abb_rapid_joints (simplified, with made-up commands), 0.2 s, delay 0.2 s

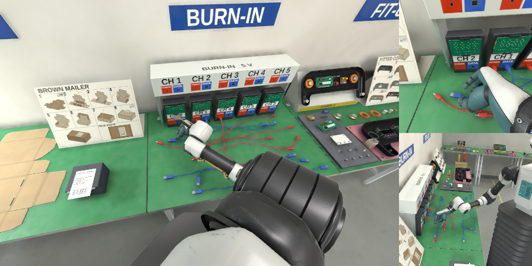R joints -8 30 108 8 -53 85, 469 -383 69, 47 38 -79, 56 -83 -6, 13, tips 15 27 124, 15 66 125, 7 43 74, -10 40 66, -21 39 60. Torso joints 370. Base. Head -49 49. Camera 53 -63 688, 42 -49 -76, -75 -66 2
MoveAbsJ [-8.1,30.5,107.6,8.0,-52.8,85.1], v10, fine, tool0;
g_MoveTo 12.5;
Set_thumb [14.7,27.2,124.1];
Set_index [15.0,66.4,125.5];
Set_middle [6.6,43.1,74.0];
Set_ring [-9.8,40.3,65.8];
Set_little [-21.4,38.6,60.0];
Set_torso [370.3];
Set_base [0.0,0.0,0.0];
Set_head [-48.8,48.6];

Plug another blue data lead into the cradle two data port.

MoveAbsJ [-7.5,35.4,99.1,29.3,-36.9,61.7], v500, fine, tool0;
g_MoveTo 12.3;
Set_thumb [14.3,27.2,124.1];
Set_index [14.8,66.2,125.4];
Set_middle [6.5,43.4,73.7];
Set_ring [-9.8,40.4,64.9];
Set_little [-21.2,38.6,60.0];
